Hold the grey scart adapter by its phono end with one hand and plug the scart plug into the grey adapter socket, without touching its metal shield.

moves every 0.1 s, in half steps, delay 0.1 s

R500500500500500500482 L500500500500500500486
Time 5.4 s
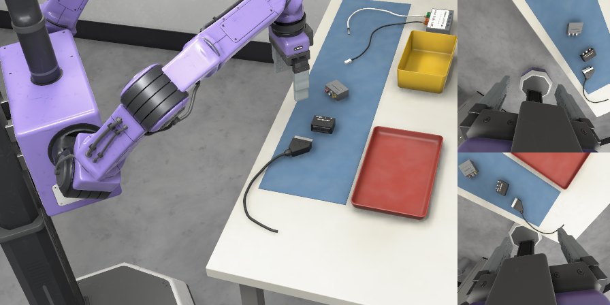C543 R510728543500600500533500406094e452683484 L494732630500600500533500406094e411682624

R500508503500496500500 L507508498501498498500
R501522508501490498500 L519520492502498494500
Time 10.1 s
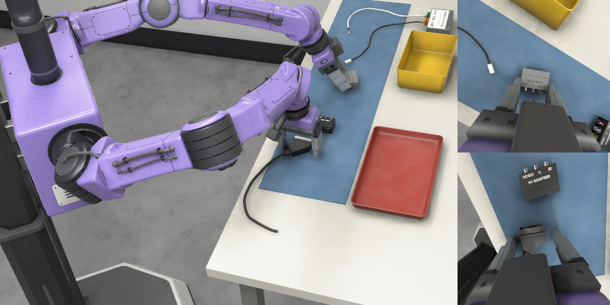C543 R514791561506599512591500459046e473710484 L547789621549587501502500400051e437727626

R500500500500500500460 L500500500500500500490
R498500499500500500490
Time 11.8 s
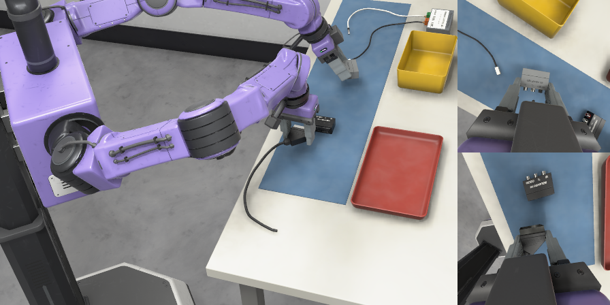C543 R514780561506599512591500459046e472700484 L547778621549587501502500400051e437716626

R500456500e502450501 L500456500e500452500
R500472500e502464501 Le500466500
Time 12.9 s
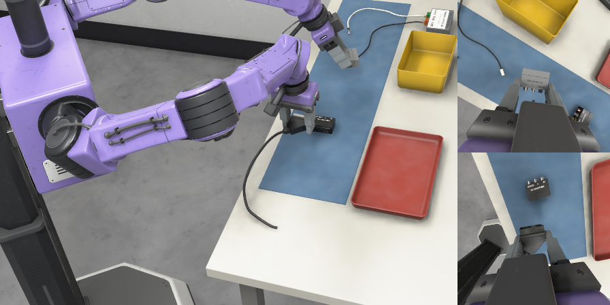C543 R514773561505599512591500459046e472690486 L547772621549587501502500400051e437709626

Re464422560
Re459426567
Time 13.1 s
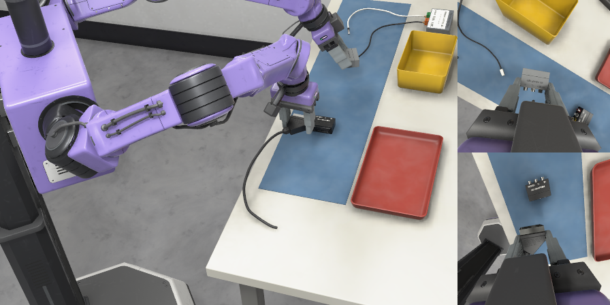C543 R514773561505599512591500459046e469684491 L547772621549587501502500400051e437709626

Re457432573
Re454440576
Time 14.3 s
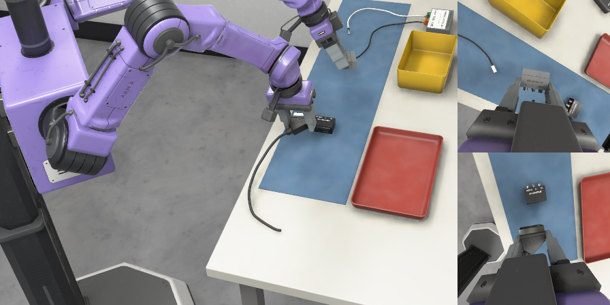C543 R515771560524596517593483468046e452665511 L544771617543589483495484401051e437711629

R510474487510478455500 L458474440466516512500
R508472486510478455500 L455472437466516512500
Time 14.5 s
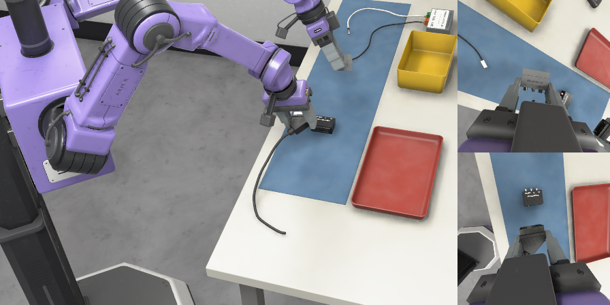C543 R516769559537590522592469474046e448662511 L540768611538588471491473404051e436709632

R508472486510478455500 L455472437466516512500
R508470486510476455500 L452472438467516513500
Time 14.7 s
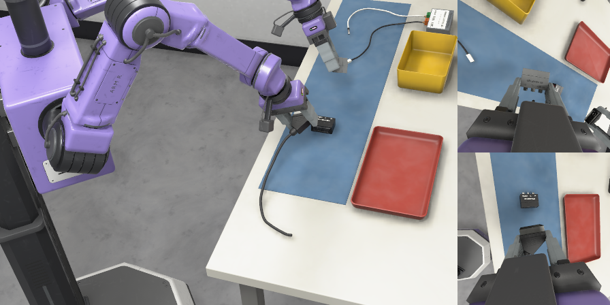C543 R517767558544586526589461477046e444660512 L537767607535586464489466407051e435707635

R508470486510476455500 L453472439467516513500
R508470486510478455500 L453470439467516513500
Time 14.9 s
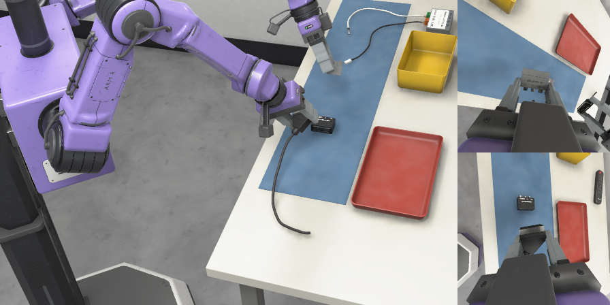C543 R518765557554578532584448483046e441658513 L533764601529583453486456412051e434706637

R507468488510478455500 L453470439466516512500
R505468486510478455500 L453470439466516512500
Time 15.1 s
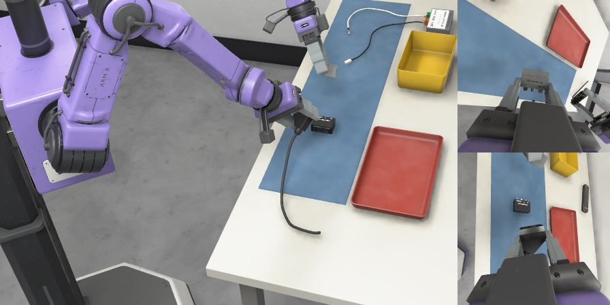C543 R518763556559572536580441486046e438657516 L530762597526581447484449415051e433706639

R505468486510478455500e487500520 L454472442466516512500
R505468486510478455500 L454472442466516512500
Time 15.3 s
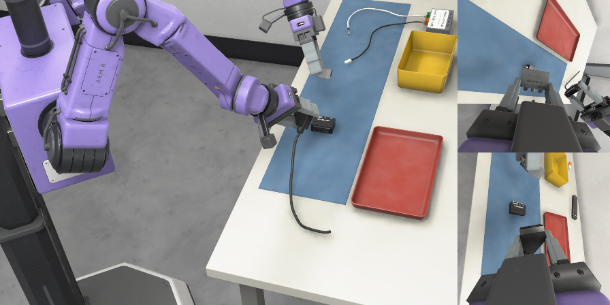C543 R519760555567561543571430490046e436657519 L525759592520575437482439423051e433706641

R505470486510478455500 L455472443466516512500
R505470486510478455500 L457472444466516512500
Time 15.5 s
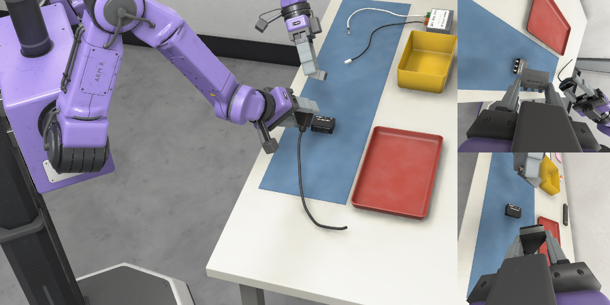C543 R519758554570554547564424492046e436658519 L523758588516571431481434427051e432707642

R504470488511478453500 L457472447466516512500
R502468491511478453500 L459472448466516512500
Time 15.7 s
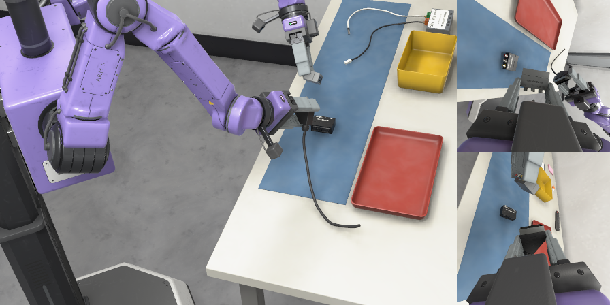C543 R520755553573541554552415494046e438659520 L518755583509563423480425437051e432708644

R500468490511478453500 L459472448465516513500
R501470488510478455500 L457472447465516513500
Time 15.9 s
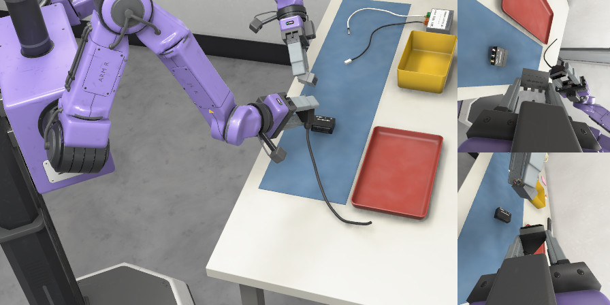C543 R520753553574533559544410494046e441660521 L516754580505558418480421443051e432710644

R501470488511478456500e553526483 L458470450465516513500
R500470487511476456500 L458470450466516512500e504534505
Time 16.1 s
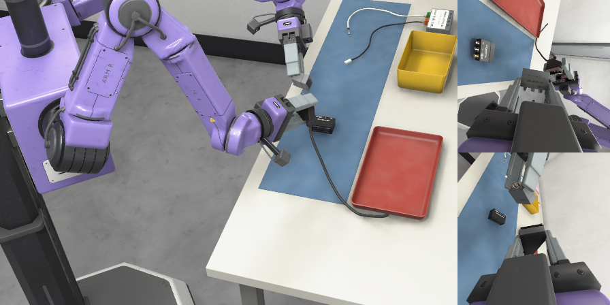C543 R520751552574522564533406495046e444662520 L513751576500550413481415451051e432712645

R500470487513476454500 L458470450466516512500
R498470486511478453500 L458470450466516512500
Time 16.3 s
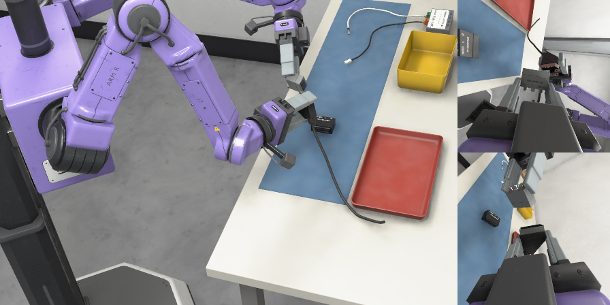C543 R519748550571509570519402493046e449664518 L508748571493539408482409462051e432715645

R497470488511478453500 L459470451466516512500
R493470490510478455500 L460470454466516512500
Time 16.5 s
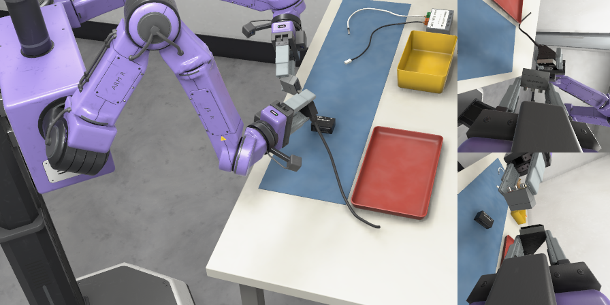C543 R519746550567498574507401492046e453667516 L505746567488531406484406471051e433717645

R489474494509480459500 L462472458469516511500
R480478503507484468500 L470478467474512511500
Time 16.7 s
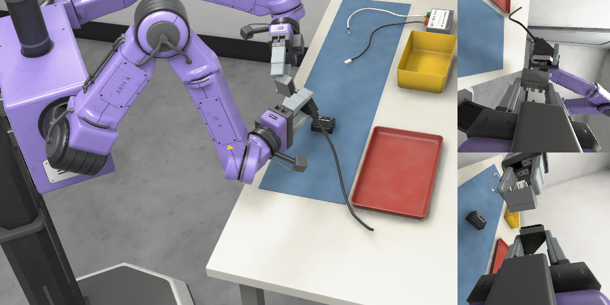C543 R518743549562489578496401490046e457669513 L502744564483522404486403480051e433720645

R475484513505488476500 L478482476481510508500
R471490518504492485500 L487490485
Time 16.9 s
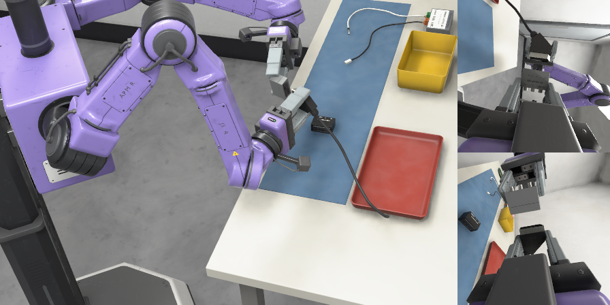C543 R517742550559485579491401488046e459671511 L501743562481518403488402484051e433721644

R475496519
R483498512
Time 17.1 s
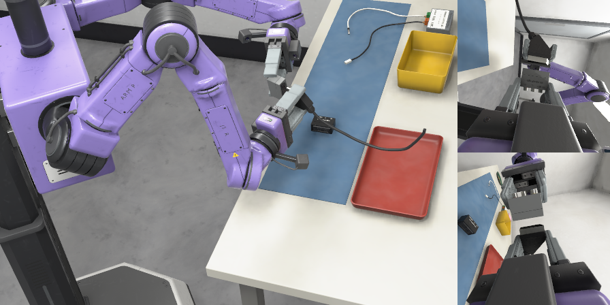C543 R514742552557483580488401487046e459671510 L500742562479516403488402487051e433722644

hold
hold
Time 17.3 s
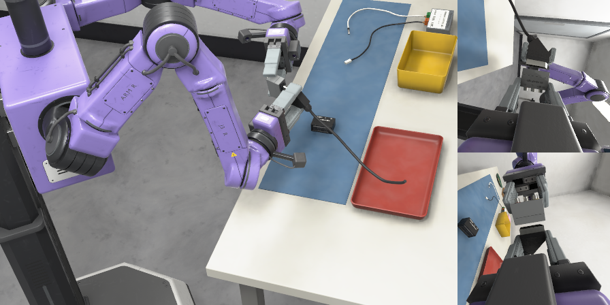C543 R514742552557483580488402487046e459671510 L500742562479516403488402487051e434722643

hold
hold
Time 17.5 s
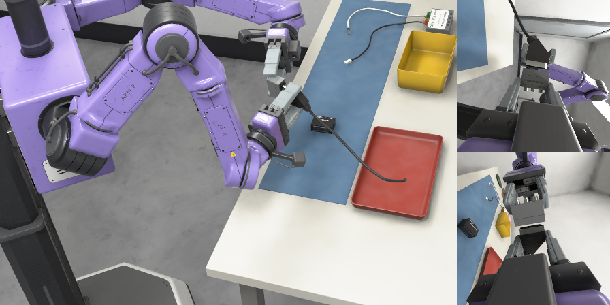C543 R514742552557483580488402487046e459671510 L500742561479516403488402487051e434722643

hold
hold
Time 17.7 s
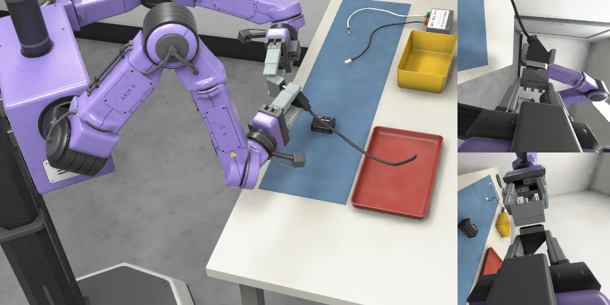C543 R514742552557483580488402487046e459671510 L500742561479516403488402487051e434722643

hold
hold
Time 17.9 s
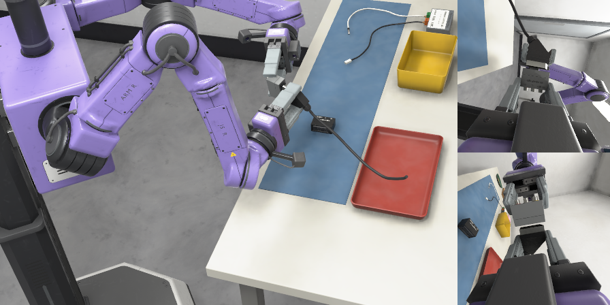C543 R514742552557483580488402487046e459671510 L500742561479516403488402487051e434722643

hold
hold
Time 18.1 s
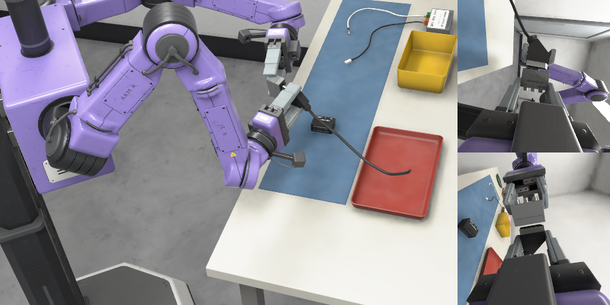C543 R514742552557483580488402487046e459671510 L500742561479516403488402487051e434722643

hold
hold
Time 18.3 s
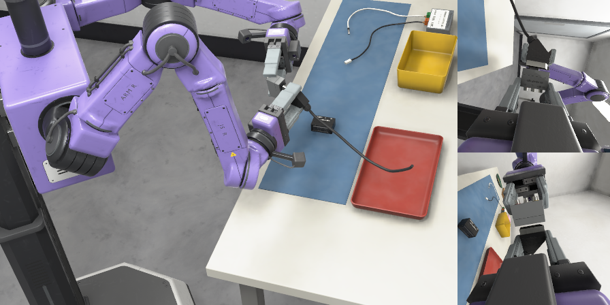C543 R514742552557483580488402487046e459671510 L500742562479516403488402487051e433722643

hold
R498498503
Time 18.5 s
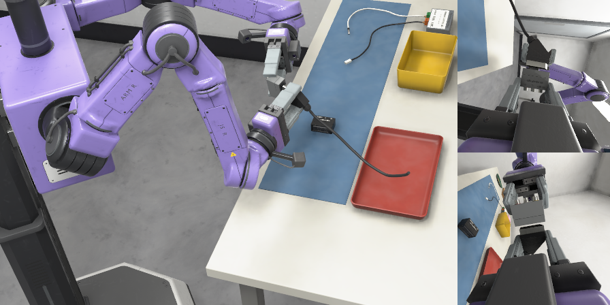C543 R514742552557483580488402487046e459671510 L500742562479516403488402487051e433722643

R497498508500498500500
R491498511
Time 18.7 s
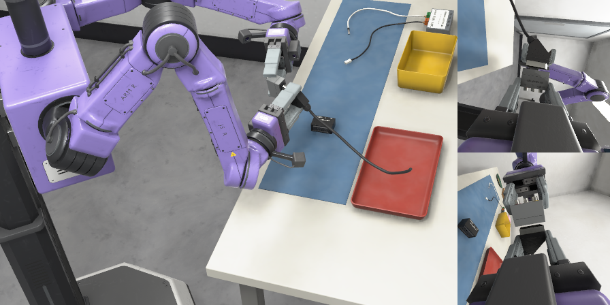C543 R514742552557483580488402487046e459671510 L500742561479516403488402487051e433722643

R489500511
R485500513
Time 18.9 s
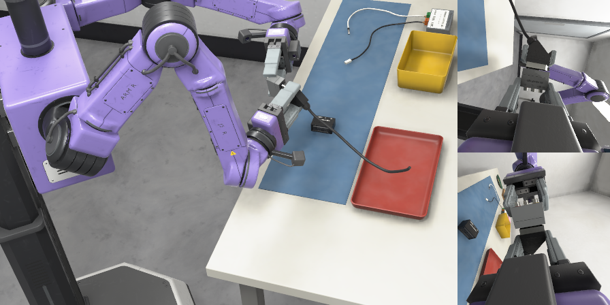C543 R513742554557483581488402487046e459671511 L500742562479516403488402487051e433722643

R483500515
R482500517503498502500
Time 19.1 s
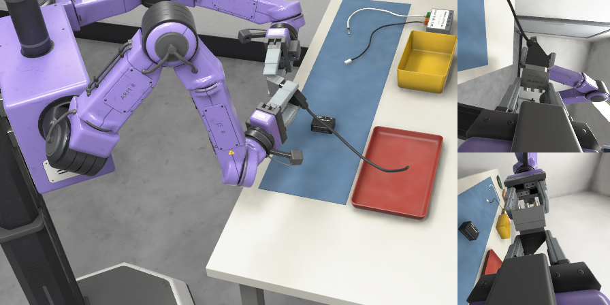C543 R512742554557483580488402487046e458670511 L500742562479515403488402487051e433722644

R479500521
R480500520502496501500
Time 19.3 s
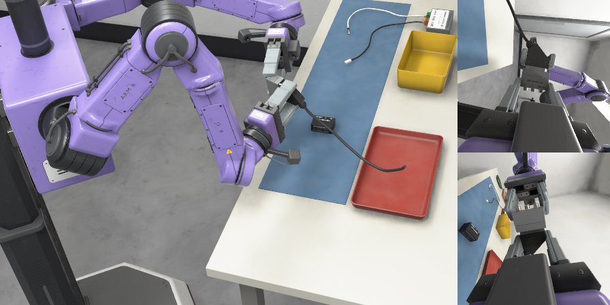C543 R511742555558482580489402486046e458670511 L500742562478516404488402487051e433722644

R481498518500496497500
R481498518496496495500
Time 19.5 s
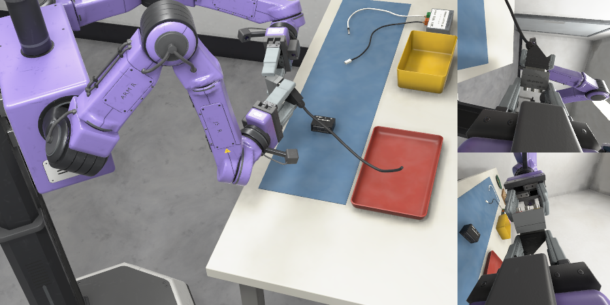C543 R511742555558482579488402487046e458670511 L499742563478516404488402487051e433722644

R481498518495496494500
R481498518497494498500
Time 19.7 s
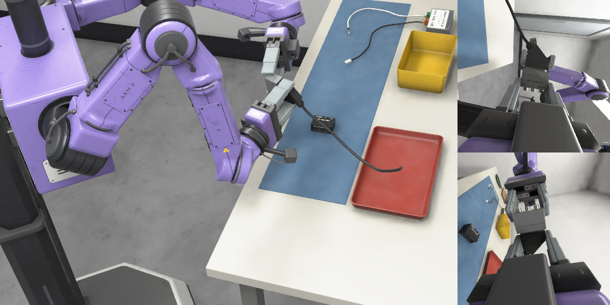C543 R510742556559482579486402488046e458670511 L499742563477516404488402487051e433722644

R481500518502492501500
R481502518504490505500
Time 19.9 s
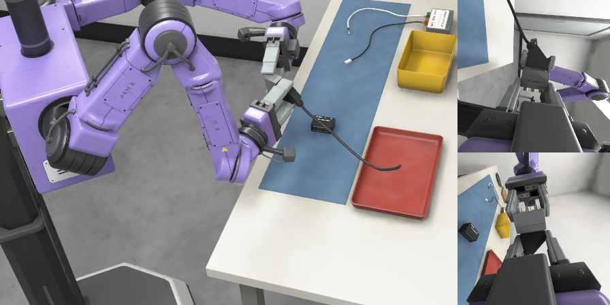C543 R510742556559482579486402488046e457670512 L499742563477516404488402487051e433722644

R483502519505490506500
R485500516503492502500
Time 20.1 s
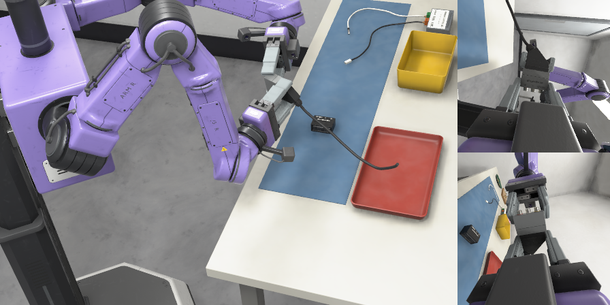C543 R509742556559482579488402487046e458670511 L499742563478516404488402487051e433722644

R485500516498494499500
R483498515
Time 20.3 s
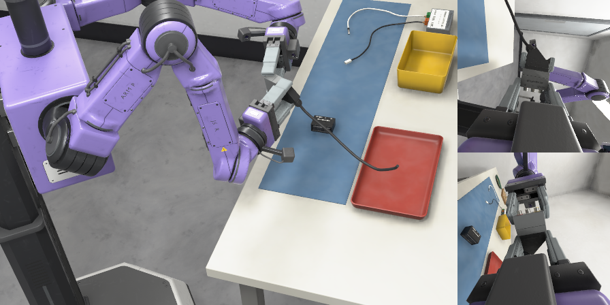C543 R509742556559482579488402486046e458670511 L499742563478516404488402487051e433722644

hold
hold
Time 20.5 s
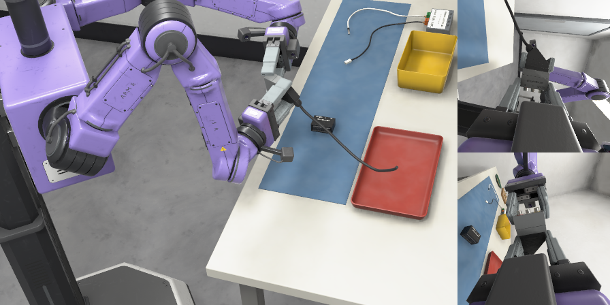C543 R509742556559482579488402487046e457670512 L499742563477515404488402487051e433722644

R486500515498492499500 L509500489500494500500
hold
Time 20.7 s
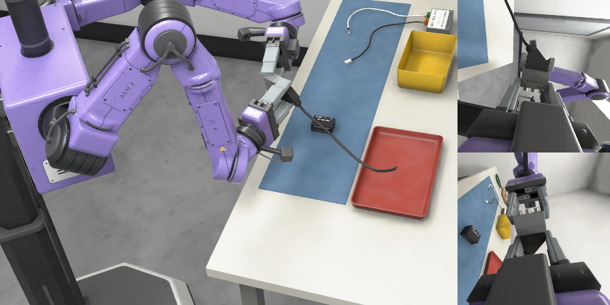C543 R509742556559482579488402487046e457670512 L499742563478515404488402487051e433722644

hold
hold
R496500505500492500500
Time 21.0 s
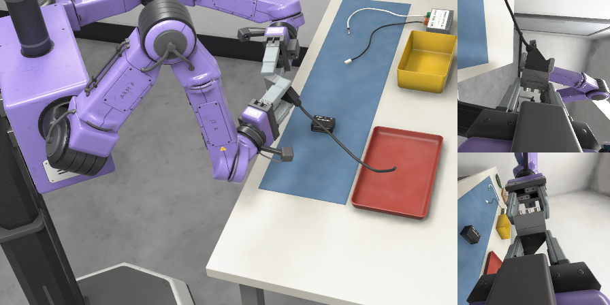C543 R509742557559482579487402487046e457670512 L499742563478515404487402487051e433722644

R507500498
R512500491
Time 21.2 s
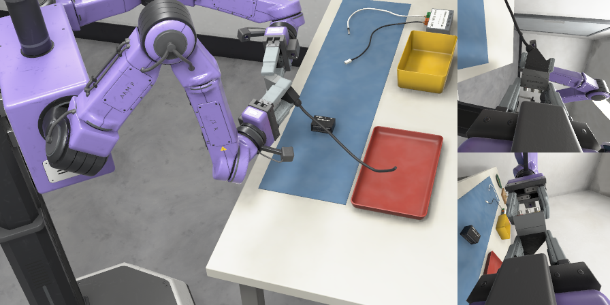C543 R510742556558482579488402487046e458670511 L500742563479515403488402487051e433722644

R514500488
R512500491
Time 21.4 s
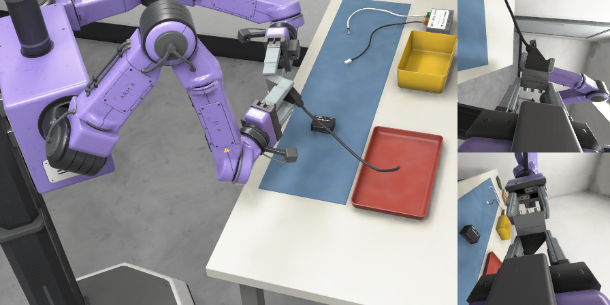C543 R511742555556482581488402487046e458670511 L501742562481515403488402487051e433722644

R508500493
hold
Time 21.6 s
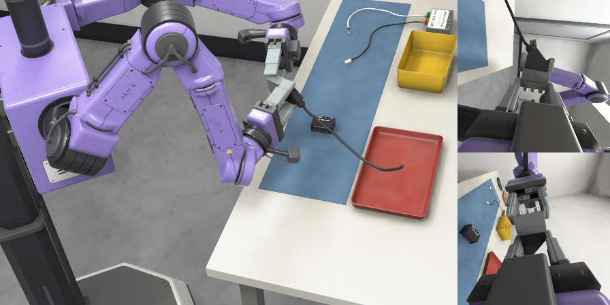C543 R511742555556482581488402487046e458670511 L501742561481515403488402487051e433722644

hold
R504500495500502500526
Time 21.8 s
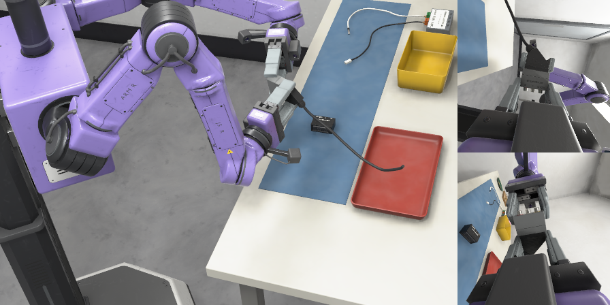C543 R511742555556482581488402487051e458670511 L501742561481516403488402487051e433722644

R501500496
R489504489 L497500500
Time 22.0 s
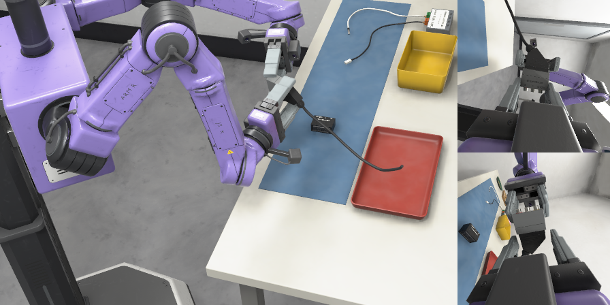C543 R511742555556482581488402487072e458671510 L500742562480516403488402487051e433722644

R475504476 L498502499500502497500
R463504454 L501508498503504492500
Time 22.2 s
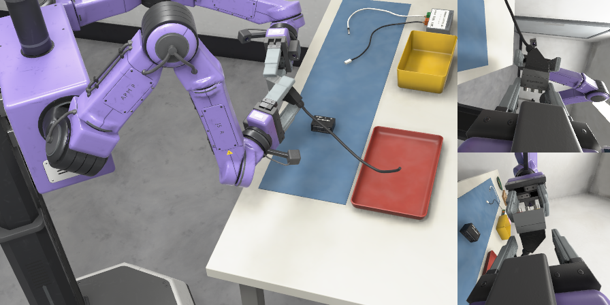C543 R510742553556482581488402487072e459670509 L500742562480516403488402487051e433722644

R452504438 L502516497507508485500
R449498428 L505526496511512476500
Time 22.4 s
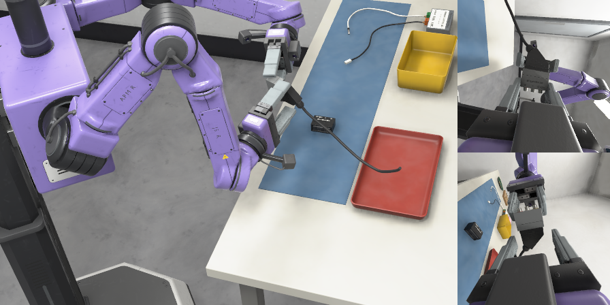C543 R507743549557483581488402487072e459670506 L500743561479517404485402486051e434722642

R449494428 L507536498514516468500
R451490432 L508542499518518463500
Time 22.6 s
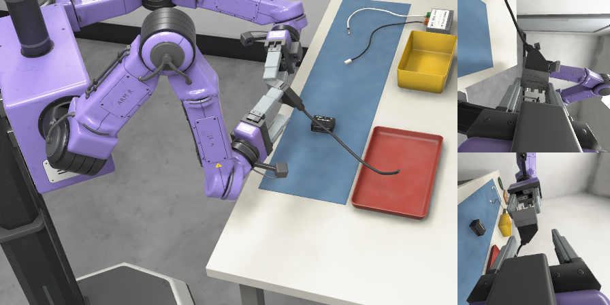C543 R502742542557483581488402487072e458669501 L501747561476524406474405482051e435722640

R456488439 L510544500519520462500
R463490449e484490458 L511546499520520460500
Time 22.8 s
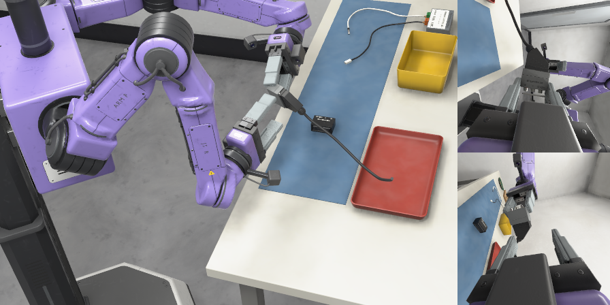C543 R498741537557483580488402487072e457668496 L502750561474531409463409479051e436722636

R474492462 L511546499520522460500
R484494478 L512546497520522460500
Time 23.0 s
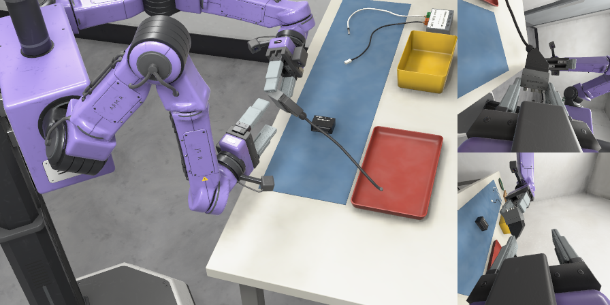C543 R496741534557483581488402487072e455667493 L503754561472539412452415477051e437722632

L513546500519522459500
L514546498519520459500
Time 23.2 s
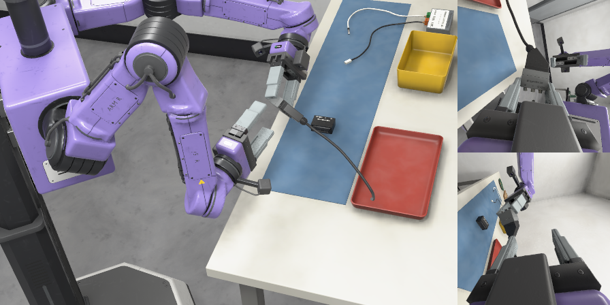C543 R495740533557482581488402487072e455667493 L503757561472545415444420476051e438722627

R498500499 L513546500519520459500
L514544498520520460500
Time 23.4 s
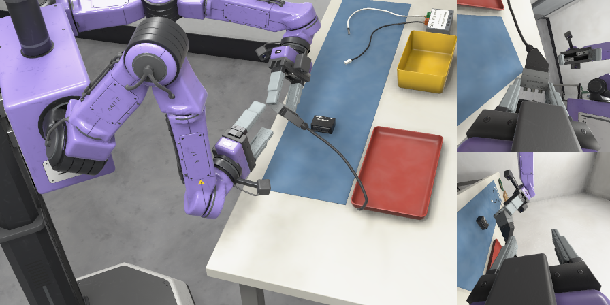C543 R495740533557482581488402487072e455667492 L504761561472552419434428476051e438722625

L516544499520520460500
L516544499520520460500
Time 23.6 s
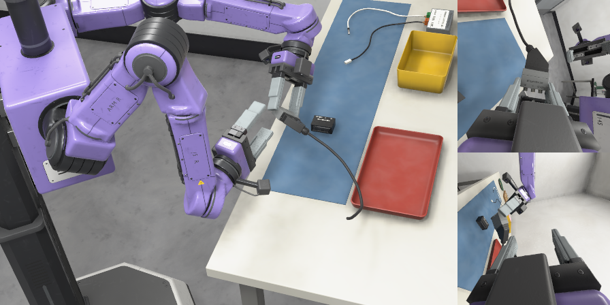C543 R495740533556482581488402487072e455667492 L506765561475561425424440477051e439722622

L516544499519520459500
L517544501519522459500
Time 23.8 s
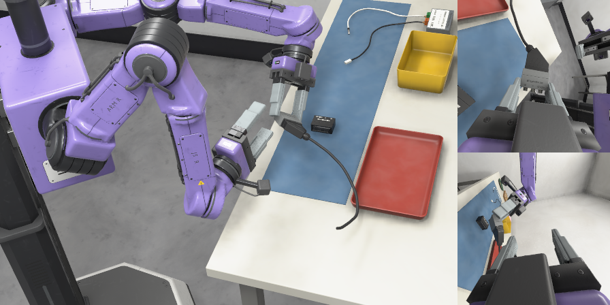C543 R495741533556482581488402487072e455667492 L507768560477566429418447478051e439722621

L517544501519522459500
L517544501519522459500
